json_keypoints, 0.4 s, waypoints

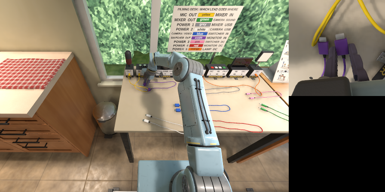R 688 168 838, -19 27 -94, 84 55 -1, 20. Base. Head 0 49. Camera 18 185 1469, 66 0 -75, 0 -100 0
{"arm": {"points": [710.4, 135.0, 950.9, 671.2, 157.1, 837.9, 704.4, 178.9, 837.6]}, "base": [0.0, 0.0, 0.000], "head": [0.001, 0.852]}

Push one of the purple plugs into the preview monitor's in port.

{"arm": {"points": [699.3, 134.6, 996.7, 668.2, 162.0, 883.6, 685.3, 173.2, 883.5]}, "head": [-0.001, 0.851]}
